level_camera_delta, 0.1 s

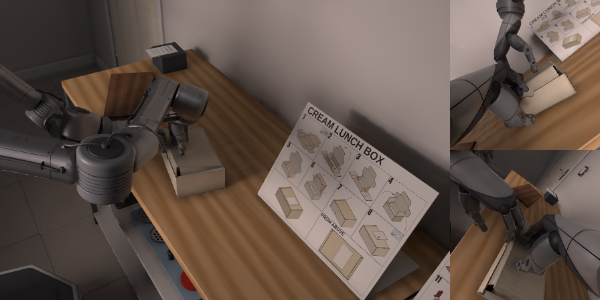R -127 799 1075, 0 100 0, -30 0 95, 33, tips 15 26 134, 25 75 136, 6 76 135, -11 76 131. L -207 828 1072, 38 91 16, -85 41 -34, 51, tips 13 -17 134, 25 -85 135, 6 -84 135, -12 -85 131. Base. Camera 920, 0 60 80, 100 0 0

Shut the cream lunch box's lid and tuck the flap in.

R503507508500505500500t500500500i500500500 L499500499500500500499t500500500i500499500m500500500r500500500
